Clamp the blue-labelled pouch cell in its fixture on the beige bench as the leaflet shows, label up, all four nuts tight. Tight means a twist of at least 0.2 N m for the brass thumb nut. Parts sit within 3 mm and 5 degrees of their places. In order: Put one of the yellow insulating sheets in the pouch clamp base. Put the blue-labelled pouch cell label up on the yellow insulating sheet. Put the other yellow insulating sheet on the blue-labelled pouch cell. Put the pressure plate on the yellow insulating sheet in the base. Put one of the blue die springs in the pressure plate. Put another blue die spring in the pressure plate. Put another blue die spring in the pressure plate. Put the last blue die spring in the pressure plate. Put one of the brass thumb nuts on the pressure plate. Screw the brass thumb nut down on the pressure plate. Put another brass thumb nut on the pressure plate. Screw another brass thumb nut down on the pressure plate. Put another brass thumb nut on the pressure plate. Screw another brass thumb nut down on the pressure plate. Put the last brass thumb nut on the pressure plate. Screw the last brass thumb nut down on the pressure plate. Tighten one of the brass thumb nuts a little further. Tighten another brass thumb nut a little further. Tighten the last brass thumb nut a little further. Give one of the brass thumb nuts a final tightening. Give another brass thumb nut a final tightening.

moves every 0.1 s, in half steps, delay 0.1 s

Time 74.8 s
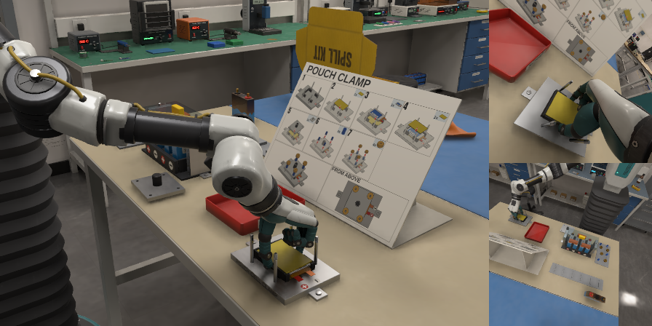C523 R515619428500600500584500554035t515511625i515578625m506543569r490541561l479539555e422547430

hold
hold
hold
hold
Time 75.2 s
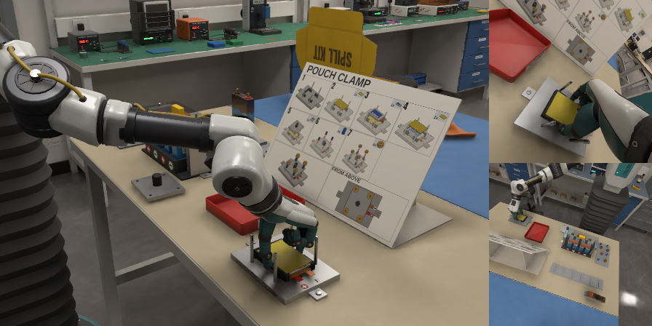C523 R515619428500600500584500554035t515511625i515578625m506543569r490541561l479539555e421547430

Rt500504500i501497500
Rt500502500i500499500
Rt500499500i500501500
Rt500497500i500503500
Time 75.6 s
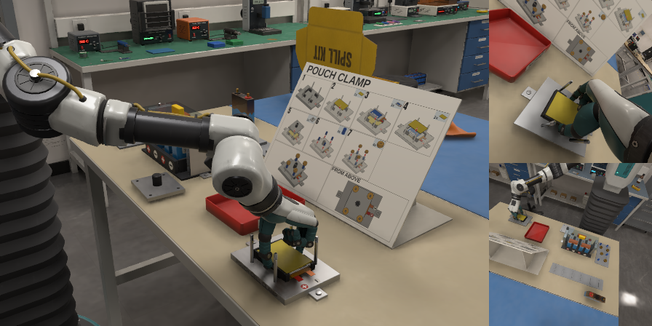C523 R515619428500600500584500554036t515510625i515579625m506543569r490541561l479539555e421547430

Rt500495500i500505500
Rt500493500i500509500m500500502r500500502l500500502
R496494502t500497500i500507500m500500504
Rt500500499m500500504r500500502l500499502
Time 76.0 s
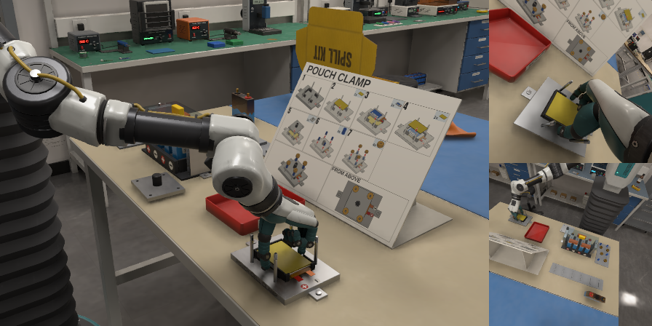C523 R515619428500600500584500554046t515504625i515587625m506543570r490540563l478539557e421547430

Rt500502500m500500503r500500502l500500502
Rt500501500m500500502r500500502
Rr500500502l501500502
hold
R496492502
R496476500
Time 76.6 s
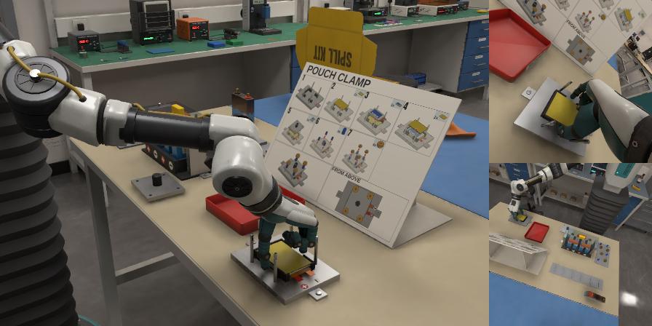C523 R515619428500600500584500554045t515506625i515588625m506543574r490540566l479539560e421547430

R496452500
R493422507498498500500
R489398515500494500500
R476410548502478498500
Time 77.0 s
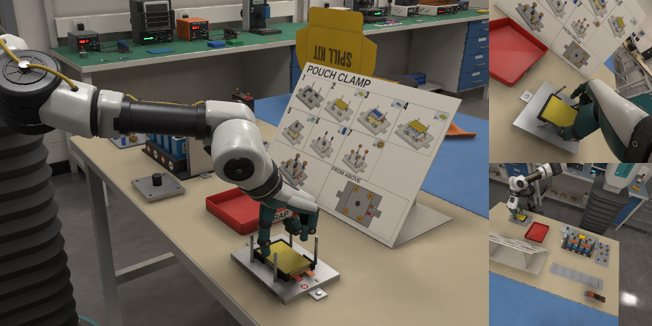C523 R515607429500600500583500555045t515506625i515588625m506543574r490540566l479539560e417538420

R459444584504458500500
R446470605506446500500
R442482607506444500500
R440486601506444502500
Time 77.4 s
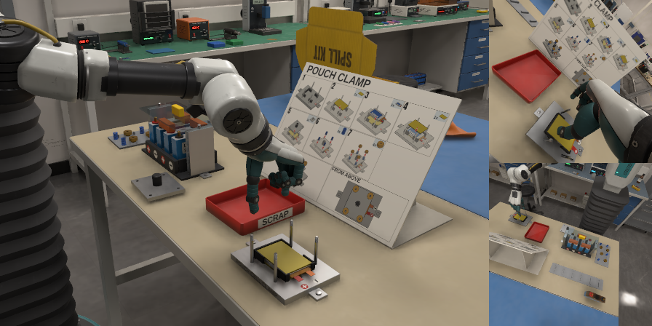C523 R507597446501600502563498578045t515506625i515588625m506543574r490540566l479539560e416528414

R438486597506442502500
R439486589504440502500
R442488581502442504500
R451488568496444504500
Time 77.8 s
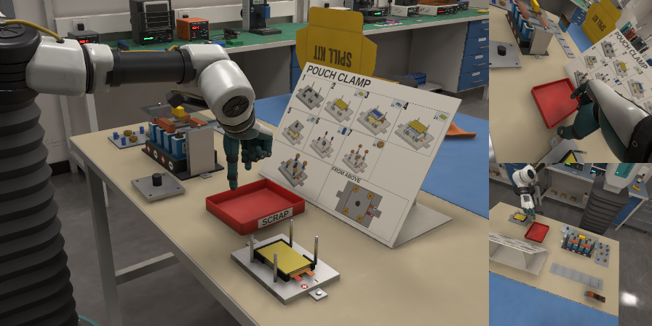C523 R494595466498600505524496597045t515506625i515588625m506543574r490540566l479539560e417534417

R457490558488446505500
R445498561488462503500
R422506575492482501500
R406512578496496498500
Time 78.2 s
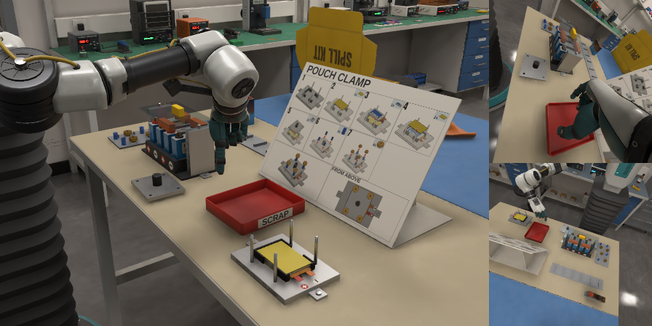C523 R483594479495600497492503600045t515506625i515588625m506543574r490540566l479539560e416544423

R402512580502504496500
R404512582504508496500
R406514582506508496500
R412524577506508498500
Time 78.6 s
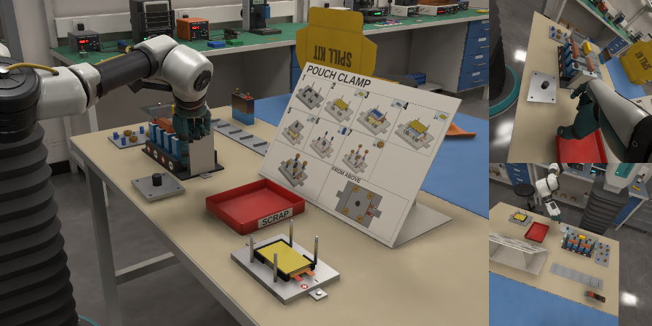C523 R462597496498600497495503600045t515506625i515588625m506543574r490540566l479539560e408549420

R421532569504508498500
R446536549502506498500
R472536526
R489526511
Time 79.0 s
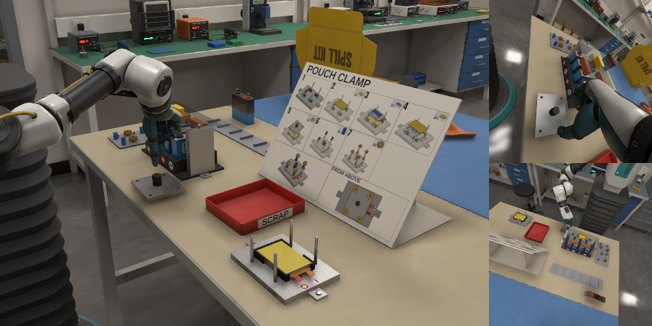C523 R448604509500600500500500600045t515506625i515588625m506543574r490540566l479539560e394568431

R496510504500500500500
hold
hold
hold
